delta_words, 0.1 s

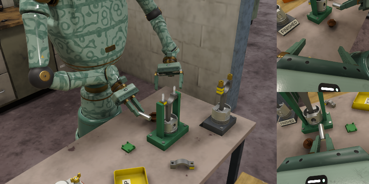R -24 677 958, 60 57 -56, -69 0 -73, 18. L 117 680 1165, -12 57 -81, -94 20 28, 110. Base. Camera 1555, -2 52 86, 100 4 0

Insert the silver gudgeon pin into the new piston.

R right 31 down 2 away 9 tipaway 0 close 18 L right 0 B500500500
